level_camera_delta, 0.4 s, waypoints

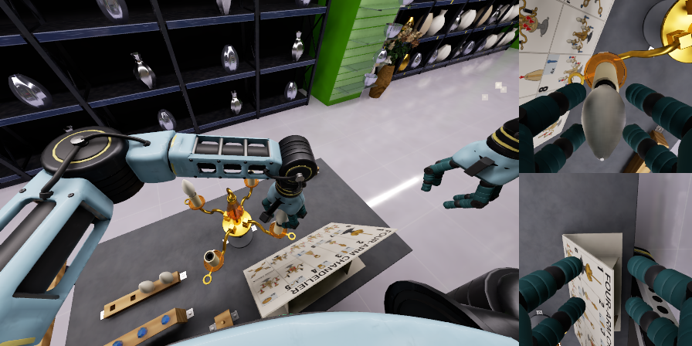R 421 336 223, 0 100 0, 44 0 -90, 33, tips 18 -25 131, 19 24 131, -19 24 131, -19 -24 131. L 62 449 223, -1 100 1, -76 -1 65, 28, tips 18 22 131, 19 -22 131, -19 -22 131, -19 22 131. Base. Head -10 50. Camera 736, 0 77 64, 100 0 0

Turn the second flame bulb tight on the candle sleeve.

R500500500500500500501t500500500i500501500m500500500r500500500 L500500500500500500491t500496500i500504500m500505500r500495500 B500500500
